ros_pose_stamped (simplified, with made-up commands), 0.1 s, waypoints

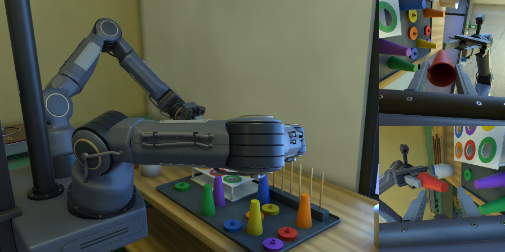R 470 -155 1005, 4 95 -32, 3 -32 -95, 52. L 464 -35 1009, 0 -94 -35, 0 -35 94, 42. Base. Camera -244 -947 1380, 55 78 -28, 81 -58 -4
right_pose: {position: {x: 0.4700, y: -0.1553, z: 1.0045}, orientation: {x: -0.814, y: -0.001, z: -0.024, w: 0.581}}
right_gripper: {position: 0.0519}
left_pose: {position: {x: 0.4638, y: -0.0353, z: 1.0093}, orientation: {x: 0.822, y: -0.003, z: 0.000, w: 0.570}}
left_gripper: {position: 0.0422}
base: {forward: 0.0000, left: 0.0000, turn_left: 0.000}

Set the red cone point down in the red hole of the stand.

right_pose: {position: {x: 0.4746, y: -0.1570, z: 1.0013}, orientation: {x: -0.840, y: -0.002, z: -0.032, w: 0.542}}
left_pose: {position: {x: 0.4680, y: -0.0329, z: 1.0065}, orientation: {x: 0.846, y: -0.001, z: -0.001, w: 0.533}}
left_gripper: {position: 0.0382}
base: {forward: -0.0002, left: -0.0003, turn_left: 0.000}
